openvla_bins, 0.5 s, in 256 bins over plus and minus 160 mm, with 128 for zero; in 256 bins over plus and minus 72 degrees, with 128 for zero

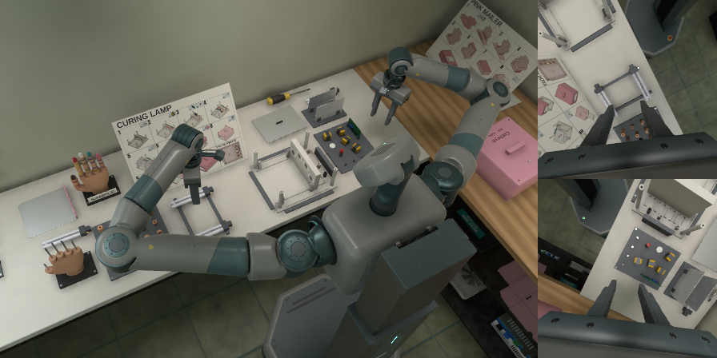R 401 -223 1727, -4 57 82, -74 -57 36, 50. L -229 40 1512, -4 57 82, 13 82 -56, 60. Base. Camera 1464, 4 -57 -82

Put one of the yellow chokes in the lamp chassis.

57 138 173 127 145 153 100 128 128 128 128 128 128 119 128 128 128
